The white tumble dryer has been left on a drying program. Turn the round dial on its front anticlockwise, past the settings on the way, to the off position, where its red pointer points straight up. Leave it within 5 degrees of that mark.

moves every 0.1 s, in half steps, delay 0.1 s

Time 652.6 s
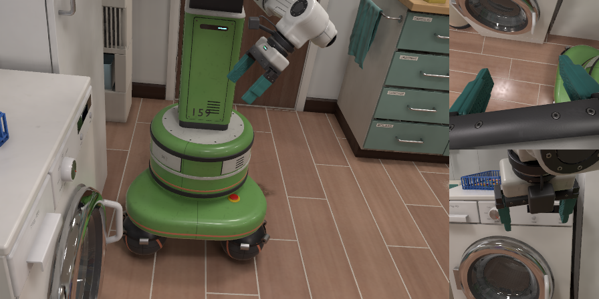C533 R523622503442580485466493594094e528574589

hold
R491504491497502504500
R479512475495506507500
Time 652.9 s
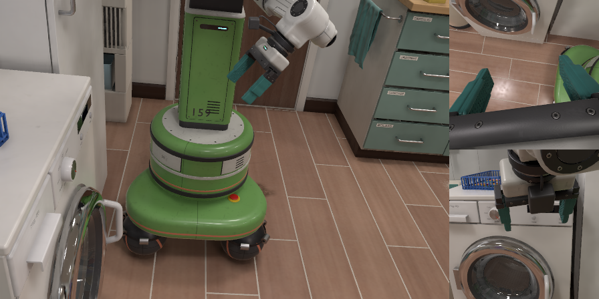C533 R522623502441579484467494594094e528575589

R463520459490512513500
R451526445488516517500
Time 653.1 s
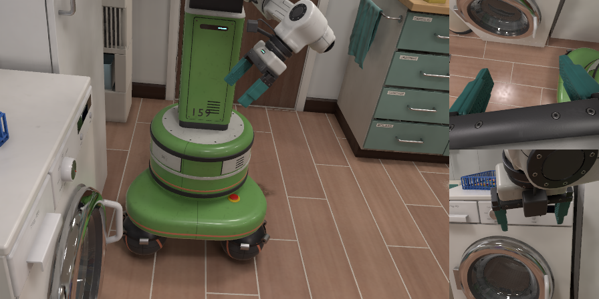C533 R518625498437576484471495596094e529578585

R440532434485518518500
R433536427483520520500
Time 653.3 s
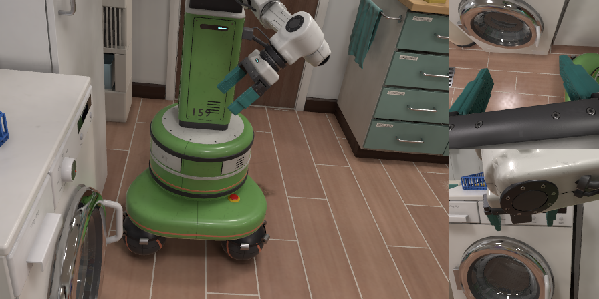C533 R512628491431571485477498597094e529582579

R427538426481520520500
R425538426479518519500
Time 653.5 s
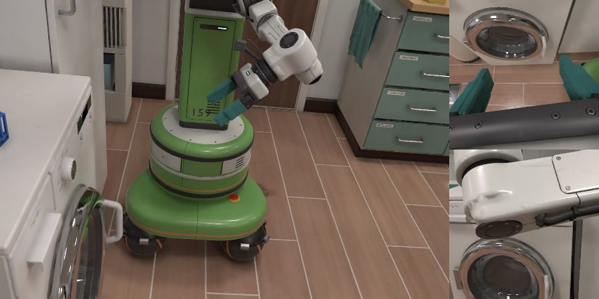C533 R505632483424564486485503599094e529587571

R425538426479518519500
R425536428479516519500
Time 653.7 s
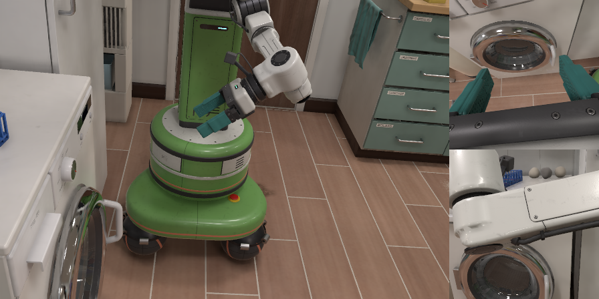C533 R497636475419557487491510599094e527592563

R423534429479516519500
R420532431479516523500
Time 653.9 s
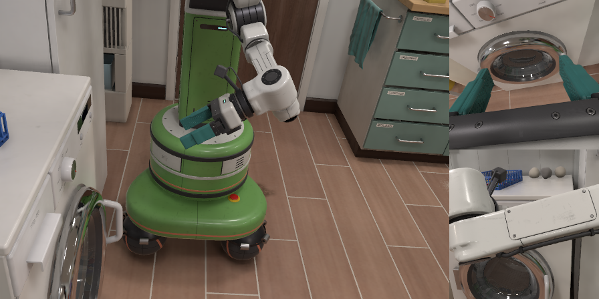C533 R488640468414550488496517598094e525595555

R420528435478516527500
R423522441480514530500
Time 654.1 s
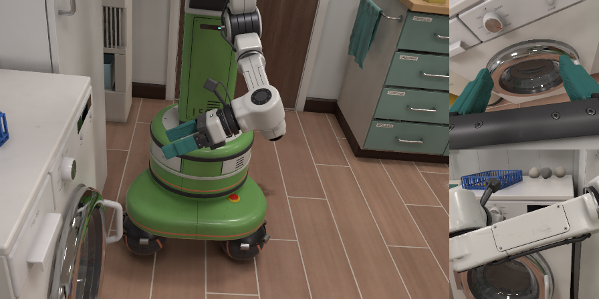C533 R480643461409540490500525597094e522598546

R428518446482512530500
R432516449484510530500
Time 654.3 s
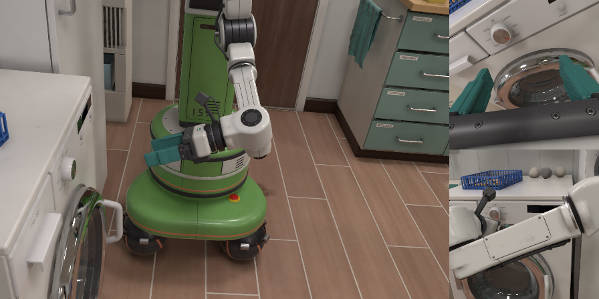C533 R472645455404529492501531595094e518600537

R437512455484508530500
R444508462486506528500
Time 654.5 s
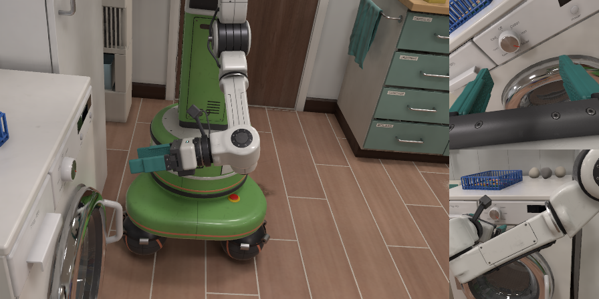C533 R465647450402517494501537593094e514601527

R456504470489504523500
R463502475490504517500
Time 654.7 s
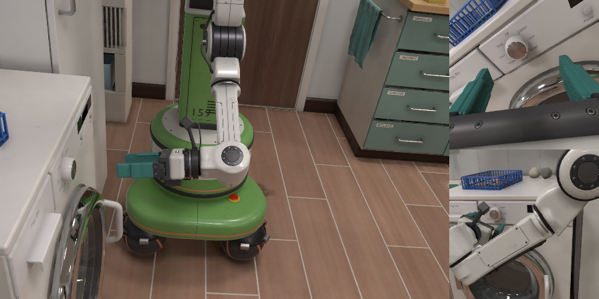C533 R460647447400507495499541591094e511600520

R474502482492502513500
R481502487497502510500
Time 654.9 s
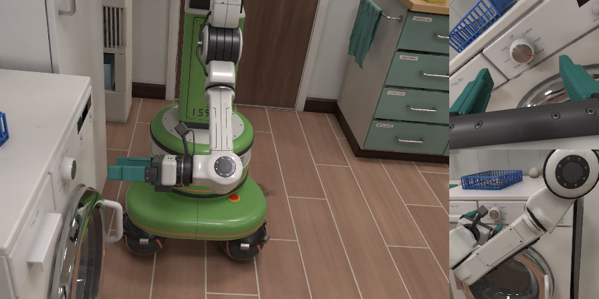C533 R457647445400502496497543590094e509600515

R491502495
R496500497
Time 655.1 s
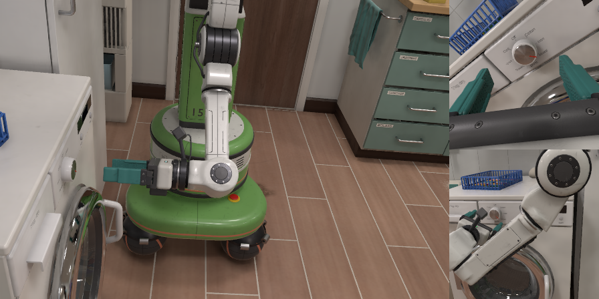C533 R456648444400500497497544590094e508600513

hold
R500500500498500500500
hold
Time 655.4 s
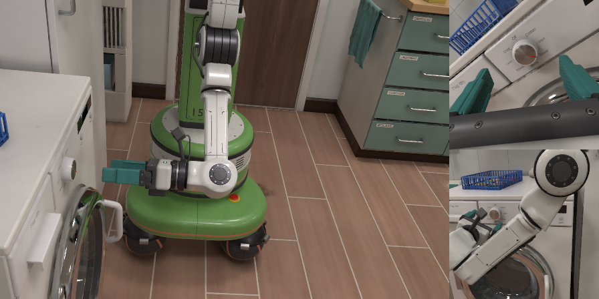C533 R456648444400500497497544590094e508600513

hold
R486502500502500500472
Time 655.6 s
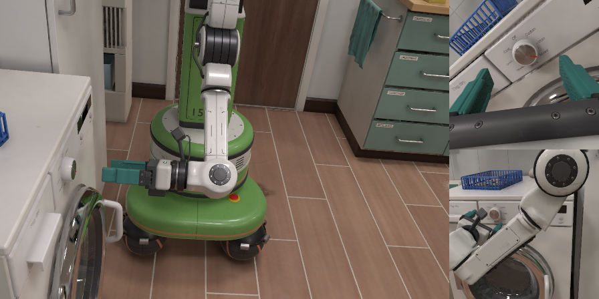C533 R456648444400500497497545589094e508600513

R470504498
R452504496
